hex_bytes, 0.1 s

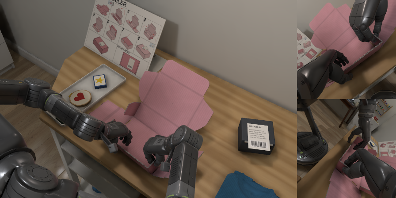R 10 985 598, -1 100 0, -86 -1 52, 0, tips 16 40 124, 21 53 126, 5 50 124, -12 47 121, -27 49 109. L -112 991 671, 0 100 0, -73 0 -69, 36, tips 15 -21 124, 21 -72 125, 4 -72 125, -13 -72 121, -27 -74 109. Base. Camera 1047, -1 74 68, 100 1 0

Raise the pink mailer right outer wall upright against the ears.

7FA803807800800800FFF8008008008008008008008008008008008008008008008008008008008008009F5800800800800800800800800800800800800800800800800800800
